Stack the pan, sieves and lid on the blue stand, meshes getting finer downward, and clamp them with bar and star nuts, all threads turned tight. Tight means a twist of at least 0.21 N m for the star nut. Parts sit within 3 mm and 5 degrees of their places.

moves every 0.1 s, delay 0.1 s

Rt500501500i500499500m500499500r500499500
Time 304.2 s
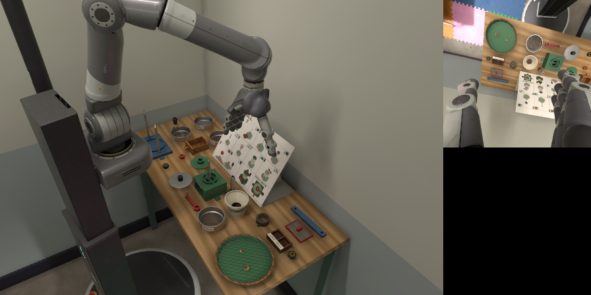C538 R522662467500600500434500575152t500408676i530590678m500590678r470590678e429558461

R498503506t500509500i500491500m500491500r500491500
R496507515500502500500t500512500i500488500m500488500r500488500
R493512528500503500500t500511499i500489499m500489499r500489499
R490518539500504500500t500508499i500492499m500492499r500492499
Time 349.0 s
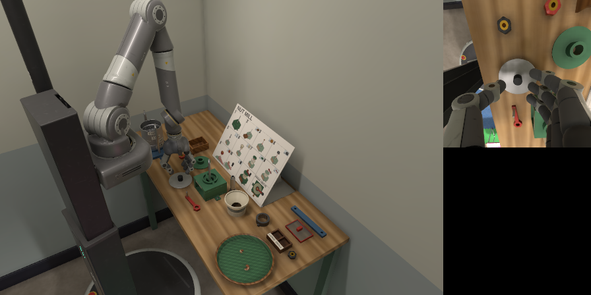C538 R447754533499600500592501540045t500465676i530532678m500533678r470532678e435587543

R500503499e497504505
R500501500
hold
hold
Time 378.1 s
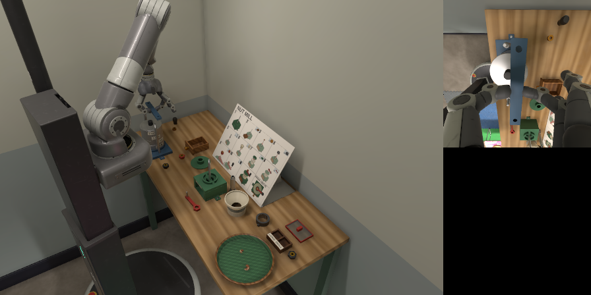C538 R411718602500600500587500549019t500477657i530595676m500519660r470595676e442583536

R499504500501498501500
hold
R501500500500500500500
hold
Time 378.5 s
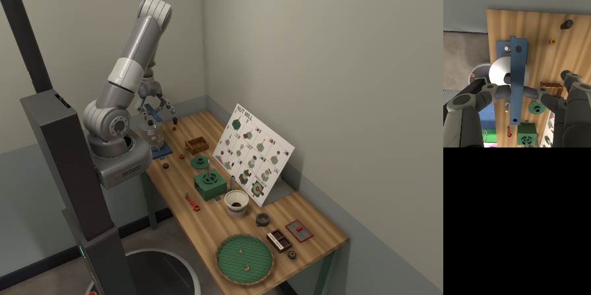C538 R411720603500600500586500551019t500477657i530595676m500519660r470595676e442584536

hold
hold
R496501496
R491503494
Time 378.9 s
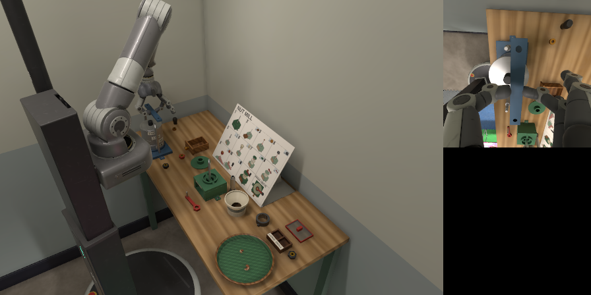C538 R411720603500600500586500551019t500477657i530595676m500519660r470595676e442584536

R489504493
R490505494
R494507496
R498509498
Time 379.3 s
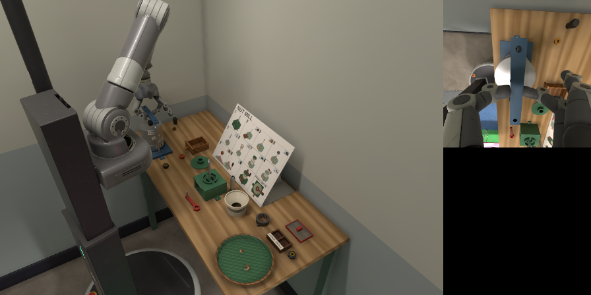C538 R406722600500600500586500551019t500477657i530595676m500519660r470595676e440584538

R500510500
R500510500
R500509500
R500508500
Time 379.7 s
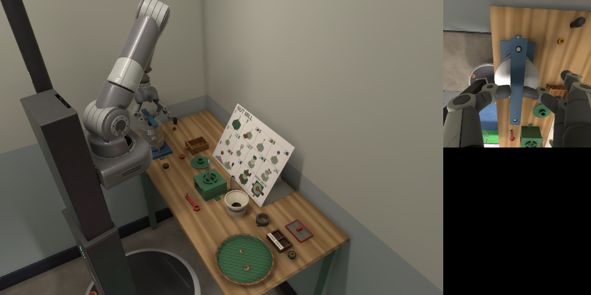C538 R406727600500600500586500551019t500477657i530595676m500519660r470595676e440586540

R500505500
R500502500
R500501499
hold
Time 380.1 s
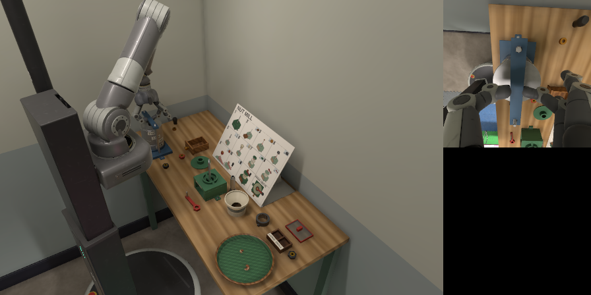C538 R406729600500600500586500551019t500477657i530595676m500519660r470595676e440587541

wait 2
R500500500t500503499m500494498
Rt500500501m500499500
Rt500498500m500501500
R500499500t500497500m500503500
R500493500t500496500m500504500
R500488500t500493500i500508496m500508500r500509496
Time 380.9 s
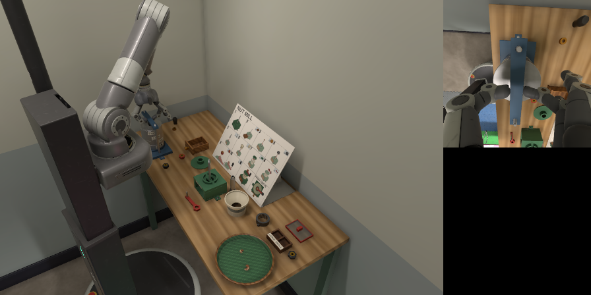C538 R406727600500600500586500551025t500474658i530595676m500522660r470595676e440586540

R500491500t500495500i500517491r500517491
Ri500517490r500517490
R501500500i500515490r500516489
Ri500512491r500514489
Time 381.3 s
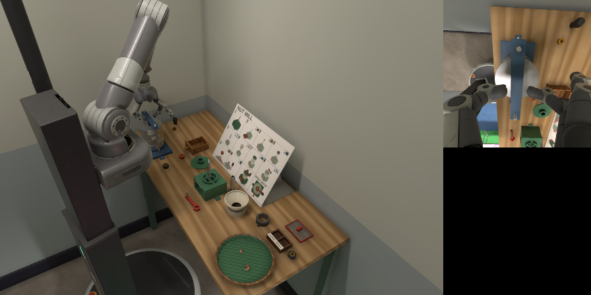C538 R406725600500600500586500551036t500469657i530613667m500529660r470613666e439585539

Ri500511491r500511492
Rr500507495
Rt500498503i500503497m500502502r500501499
Rt500487512i500493505m500515512r500491507
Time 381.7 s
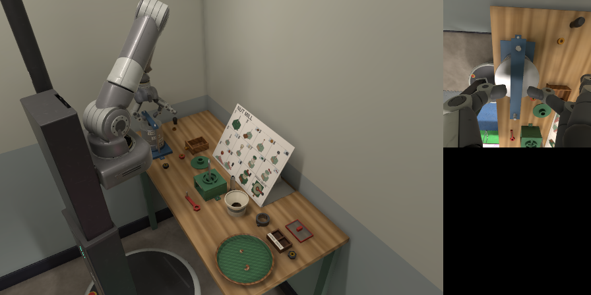C538 R406725600500600500586500551037t500469658i530623658m500529660r470624658e440585539

Rt500466520i500480514m500538519r500483512
Rt500447516i500472518m500547516r500477514
Rt500453507i500475514m500540506r500484509
Rm500522500r500492503
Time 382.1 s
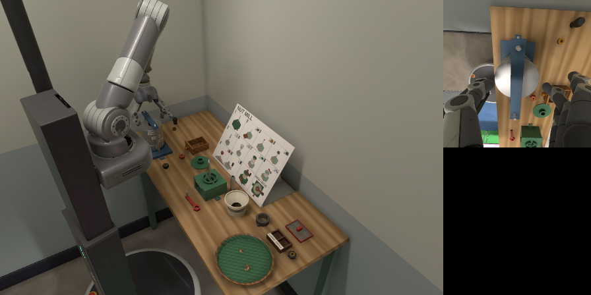C538 R406725600500600500586500551133t500421679i530597675m500577680r470595678e440585539

Rt500486497m500513498r500501499
Rm500508499
Rr500506496
R500494500r500506496
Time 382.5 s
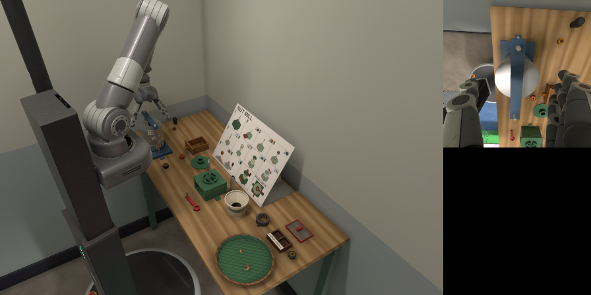C538 R406725600500600500586500551152t500407676i530591678m500591678r470589681e440585539

R500484500r500506496
R500470500r500506496e501487484
R499457499r500506496e499481477
R500448499t500509500i500491500m500491500r500493498e495477473
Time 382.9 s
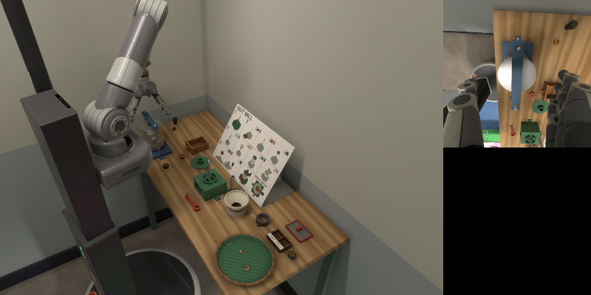C538 R406713600500600501586500551152t500407676i530591678m500591678r470589681e439579532

R500446500t500512500i500488500m500488500r500489498e493477472
R499445500t500511499i500489499m500490499r500490497e491479473
R496445498t500509499i500489500m500491499r500496497e488480473
R491447495t500507500i500488500m500490500r500492499
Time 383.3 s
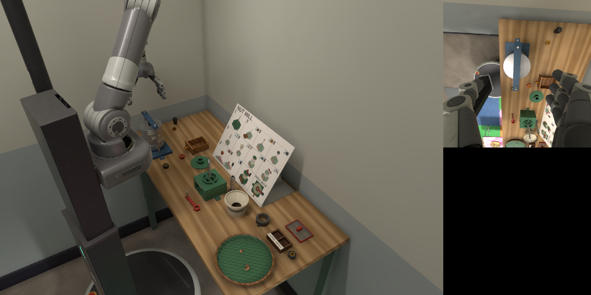C538 R406689599500600501586499551134t500420676i530576678m500577678r470577679e435569519

R485450492t500507500i500488500m500489500r500490499
R478459488499496500500t500507500i500489500m500489500r500489500
R471474483499489500500t500507500i500488500m500489500r500489500
R471487478499483500500t500507499i500488500m500489500r500488500
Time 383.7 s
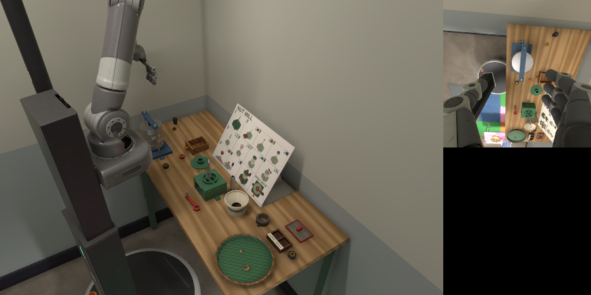C538 R396671594500600501582499557112t500428676i530562678m500564678r470565678e427562508

R479496474499480500500t500508499i500488500m500488500r500488500e490492481
R496501469499479500500t500509500i500488500m500489500r500488500e485489474
R515503466499480501500t500510500i500488500m500488500r500488500e469485464
R527503466500482501500t500510500i500488500m500488500r500488500e455486460
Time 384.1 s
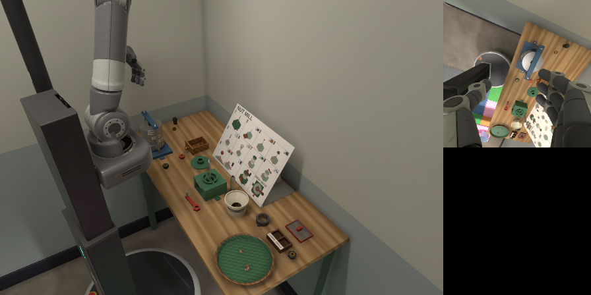C538 R394671581500600500560500580089t500437676i530547678m500550678r470550678e418556496

R536504468500484500500t500511500i500488500m500488500r500488500e450491465
R542505470499485500500t500510500i500489500m500488500r500488500e455496475
R544511472499482500500t500511500i500495500m500495500r500490500e471499485
R543519473499480500500t500512500i500496500m500494500r500495500
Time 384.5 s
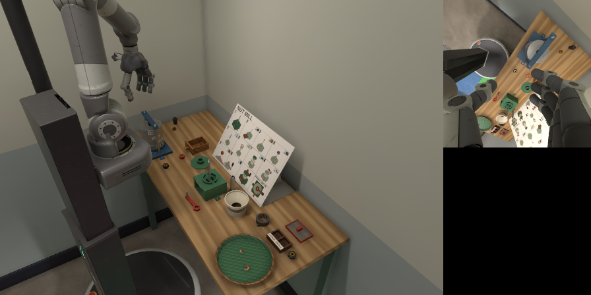C538 R412674568500600500539500592065t500449676i530534678m500537678r470536678e399554484

R537529476499478500500t500512500r500496500
R530539480500478499500t500512500
R522547486500479499500t500501500i500498500r500497500
R514551491500480499500t500504499i500497499m500496499r500496499
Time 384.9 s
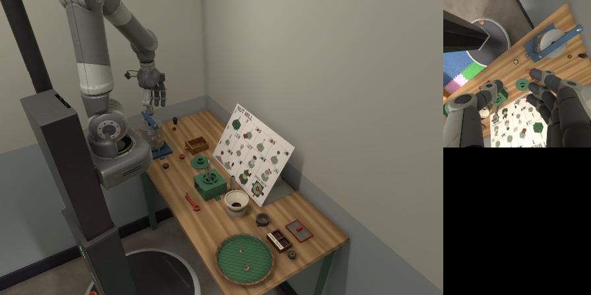C538 R425690559500600500507500600050t500461676i530532678m500533678r470532678e411554488

R507553496500482499500t500502500i500499500m500499500r500499500
R502553500500483499500t500507499i500498500m500497500r500498500
R499553501501483499500t500501500i500501500m500501500r500501500
R498554501501483500500t500505499i500499500m500498500r500499500
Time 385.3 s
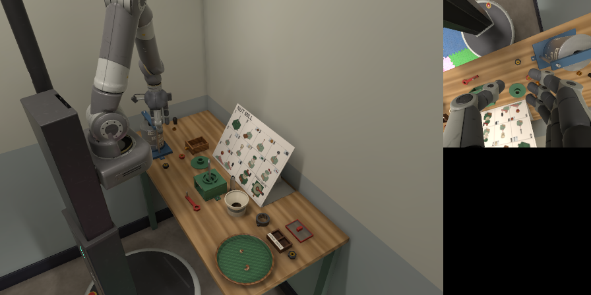C538 R428714558500600499480501598044t500464676i530531678m500531678r470531678e435563504

R498555501501483500500t500501500i500502500m500501500r500502500e526530549
R499555502501483499500m500501500e516532552
R499553502501484499500
R498552501501484499500
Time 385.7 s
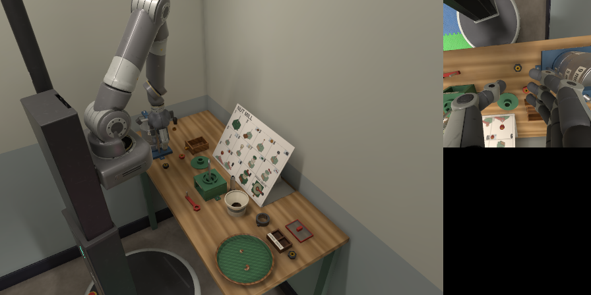C538 R428738558499600499457500590044t500465676i530532678m500532678r470532678e444577526

R499544501501487499500
R499535502501489499500e475523541
R500527501501491499500e479520532
R500519500500494499500e489515521
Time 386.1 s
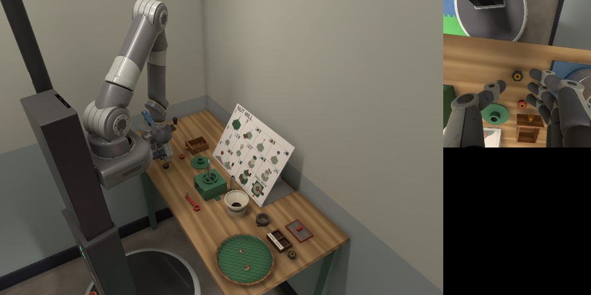C538 R427755558500600500442500581044t500465676i530532678m500532678r470532678e436588544

R500512502500496500500e498511511
R500507502e504507504
R500503500500499500500e505504501
Re503501499
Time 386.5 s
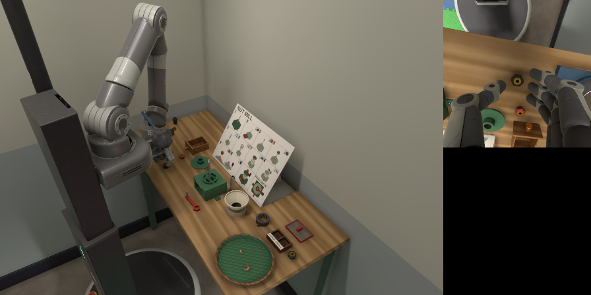C538 R427759558500600500438500579044t500465676i530532678m500532678r470532678e436592547

hold
hold
hold
R500507500
R500514500
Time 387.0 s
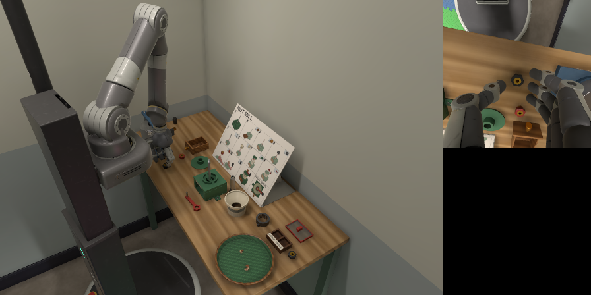C538 R427759558500600500438500579044t500465676i530532678m500532678r470532678e438593547

R500515500
R500511501t500504500i500496500m500496500r500496500
R499506500t500511500i500489500m500489500r500489500
R500503500t500508500i500493500m500493500r500493500
